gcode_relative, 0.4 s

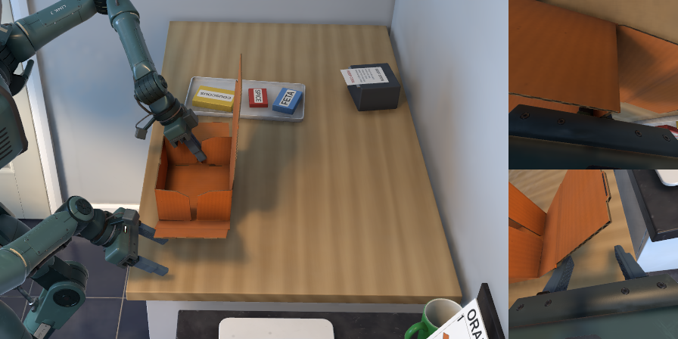R 470 -214 41, 76 14 -64, 8 -99 -13, 70. L 535 129 33, 54 -11 -83, -1 99 -13, 2. Base. Camera 627 -1321 1187, 2 77 -64, 100 0 3

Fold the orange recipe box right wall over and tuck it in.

T1 G91 G1 X6.6 Y29.2 Z17.0 A-10.7 B-1.3 C10.3 S69.6
T2 G91 G1 X0.1 Y-2.7 Z0.1 A5.8 B-0.1 C-0.4 S0.0
